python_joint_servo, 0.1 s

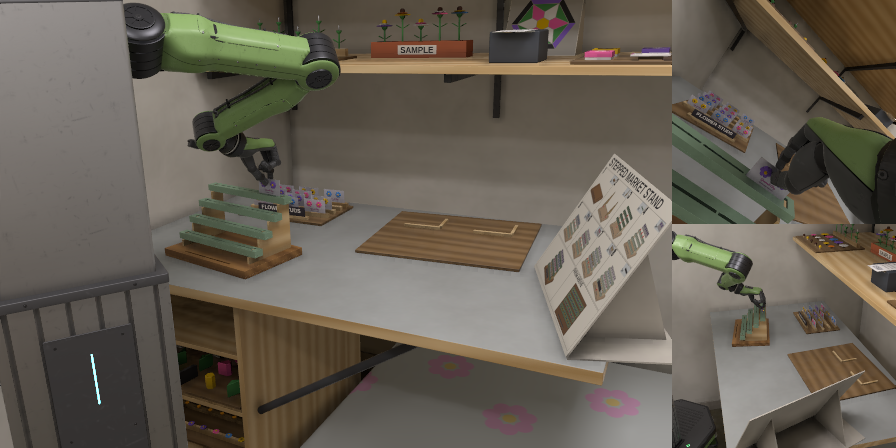R joints -46 82 135 -100 124, 302 -484 196, 10 -39 -92, 39 -83 39, 0, tips 20 37 125, 21 57 125, 5 34 78, -9 33 67. Torso joints 769. Base. Camera -1162 57 559, 86 -42 -30, -45 -89 -3
arm.servo_j([-0.807, 1.431, 2.356, -1.741, 2.156])
arm.gripper.move(0.000)
arm.move_thumb(0.020, 0.037, 0.125)
arm.move_index(0.021, 0.057, 0.125)
arm.move_middle(0.005, 0.034, 0.078)
arm.move_ring(-0.009, 0.033, 0.067)
torso.move(0.769)
base.move(0.000, 0.000, 0.000)

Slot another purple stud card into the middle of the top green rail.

arm.servo_j([-0.797, 1.419, 2.360, -1.747, 2.143])
arm.move_middle(0.005, 0.033, 0.079)
